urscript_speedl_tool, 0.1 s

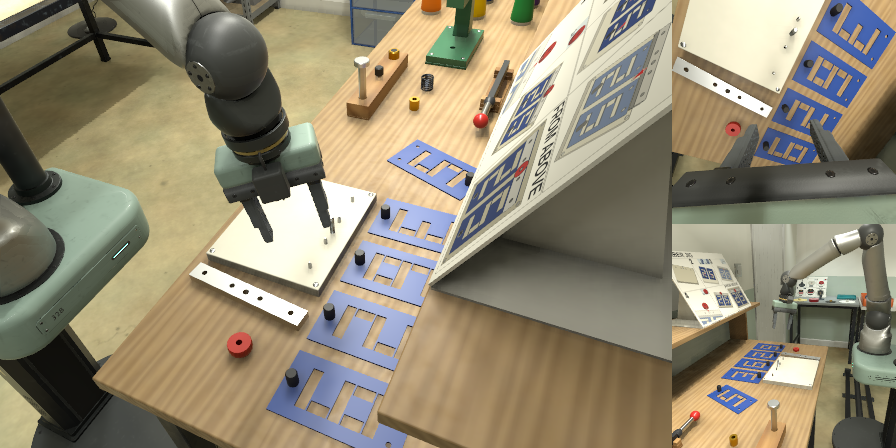R -77 433 450, 17 99 1, 98 -17 12, 63. Base. Camera 600, -4 70 72, 100 6 0

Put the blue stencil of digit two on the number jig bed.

speedl(in_tool([-0.019, -0.002, 0.076, -0.13, -0.04, -1.19]), a=5)
rq_move(116)
set_base([0.000, 0.000, 0.00])
